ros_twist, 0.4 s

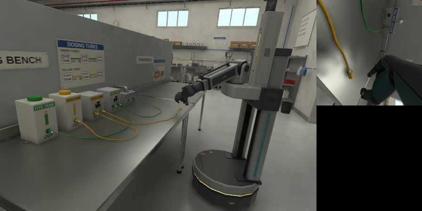R 486 87 67, -30 -75 -59, 94 -33 -6, 16, tips 14 23 123, 15 72 123, 6 36 87, -8 31 78, -18 32 70. Base. Camera 557 1558 443, 8 -96 -27, -99 -10 6

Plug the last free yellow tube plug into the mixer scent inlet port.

twist: {linear: {x: 0.002, y: 0.005, z: -0.001}, angular: {x: 0.00, y: 0.00, z: 0.00}}
gripper: {position: 0.016}
thumb: {thumb_x: 0.000, thumb_y: 0.000, thumb_z: 0.000}
index: {index_x: 0.000, index_y: 0.000, index_z: 0.000}
middle: {middle_x: 0.000, middle_y: 0.000, middle_z: 0.000}
ring: {ring_x: 0.000, ring_y: 0.000, ring_z: 0.000}
little: {little_x: 0.000, little_y: 0.000, little_z: 0.000}
cmd_vel: {linear: {x: 0.000, y: 0.001}, angular: {z: 0.000}}
